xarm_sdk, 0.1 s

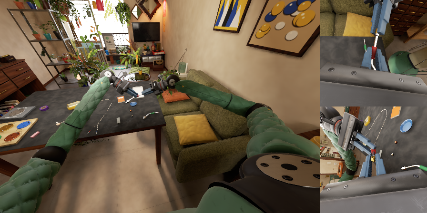R 756 -196 209, 42 80 -44, 38 -59 -72, 12. L 784 -142 191, -42 -69 -59, -87 49 6, 12. Camera 142 -39 598, 71 -32 -63, -41 -91 0
right.set_servo_cartesian([755.8, -195.7, 209.2, -121.3, -33.1, -9.1])
right.set_gripper_position(92)
left.set_servo_cartesian([784.2, -141.9, 191.2, 174.5, -53.3, -114.6])
left.set_gripper_position(93)

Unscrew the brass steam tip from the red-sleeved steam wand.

right.set_servo_cartesian([756.3, -196.3, 209.4, -121.8, -33.9, -8.1])
right.set_gripper_position(0)
left.set_servo_cartesian([784.3, -141.7, 191.5, 174.5, -53.2, -114.8])
left.set_gripper_position(3)
